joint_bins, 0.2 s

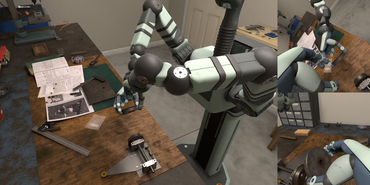R joints 152 20 23 124 -11 13 22, 491 -5 1031, 2 78 -62, 100 -2 0, 57, tips 12 6 104, 20 78 105, 4 74 105, -8 36 47. L joints 147 16 22 71 -40 -71 -42, 504 87 1144, 0 0 -100, 1 100 0, 41, tips 13 -13 104, 20 -67 105, 5 -66 105, -9 -34 55. Torso joints 655. Base. Camera 711 519 1544, -36 -71 -60, -90 45 0

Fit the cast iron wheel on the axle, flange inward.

107 137 137 126 105 147 125 132 128 128 128 128 128 128 128 128 128 128 128 128 129 126 127 131 128 131 128 131 128 128 128 128 128 128 128 128 128 128 128 128 128 128 128 128
